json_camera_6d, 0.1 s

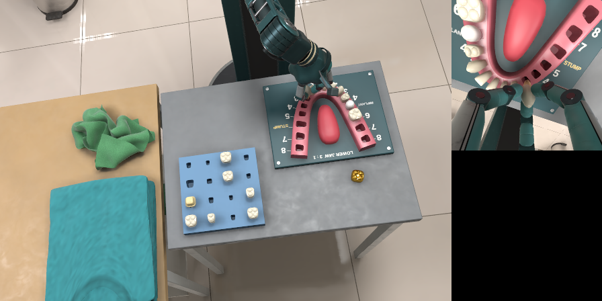R 212 -158 1134, 12 37 92, -99 4 12, 14, tips 0 -15 151, 14 8 152, -13 8 152. Base. Camera 1110, -12 -36 -92
{"arm": {"position": [0.212, -0.158, 1.134], "rotation": [-0.006, 0.927, -0.375, -0.993, 0.040, 0.115], "gripper": 0.014, "thumb": [0.000, -0.015, 0.151], "index": [0.014, 0.008, 0.152], "middle": [-0.013, 0.008, 0.152]}, "base": [0.000, 0.000, 0.000]}

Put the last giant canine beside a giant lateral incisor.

{"arm": {"position": [0.215, -0.158, 1.137], "rotation": [-0.003, 0.928, -0.373, -0.992, 0.045, 0.121], "gripper": 0.000, "thumb": [0.000, -0.009, 0.149], "index": [0.003, 0.002, 0.147], "middle": [-0.003, 0.002, 0.147]}, "base": [0.000, 0.000, 0.000]}
